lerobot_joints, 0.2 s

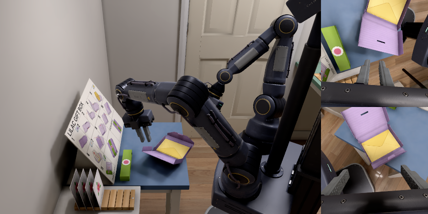R joints 23 9 44 137 3 21 -52, 323 -50 141, 22 52 -83, 92 -39 0, 110. L joints 7 29 15 87 -21 85 -58, 440 220 169, -29 -7 -95, -92 -27 30, 18. Torso joints 471. Base. Camera -31 903 880, 42 -71 -56, -86 -52 1
{"right_j1.pos": 22.9, "right_j2.pos": 8.5, "right_j3.pos": 43.5, "right_j4.pos": 137.0, "right_j5.pos": 2.6, "right_j6.pos": 20.8, "right_j7.pos": -52.3, "right_grip.pos": 100, "left_j1.pos": 7.4, "left_j2.pos": 29.3, "left_j3.pos": 15.1, "left_j4.pos": 86.8, "left_j5.pos": -20.6, "left_j6.pos": 84.8, "left_j7.pos": -58.4, "left_grip.pos": 17, "t1.pos": 471.0, "forward.pos": 0.0, "left.pos": 0.0, "turn_left.pos": 0.0}

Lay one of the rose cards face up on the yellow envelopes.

{"right_j1.pos": 22.8, "right_j2.pos": 8.5, "right_j3.pos": 43.4, "right_j4.pos": 137.0, "right_j5.pos": 2.4, "right_j6.pos": 20.8, "right_j7.pos": -52.1, "right_grip.pos": 100, "left_j1.pos": 14.9, "left_j2.pos": 23.6, "left_j3.pos": 12.2, "left_j4.pos": 85.9, "left_j5.pos": -21.3, "left_j6.pos": 84.6, "left_j7.pos": -65.2, "left_grip.pos": 17, "t1.pos": 471.0, "forward.pos": 0.0, "left.pos": 0.0, "turn_left.pos": 0.0}
